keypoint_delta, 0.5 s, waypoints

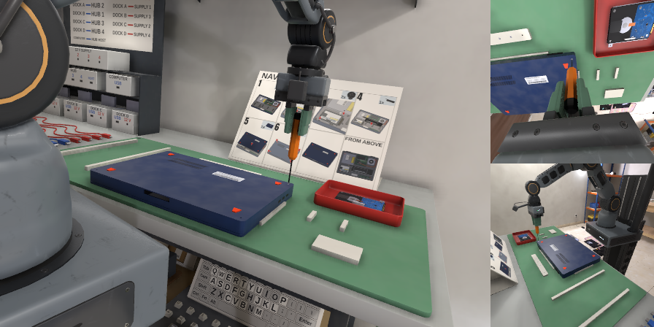R 117 98 663, 0 100 0, 91 0 -40, 18. Base. Camera 257, 3 27 96, 99 -12 0

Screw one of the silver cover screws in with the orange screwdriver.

R503496499505500484493500515 B500500500
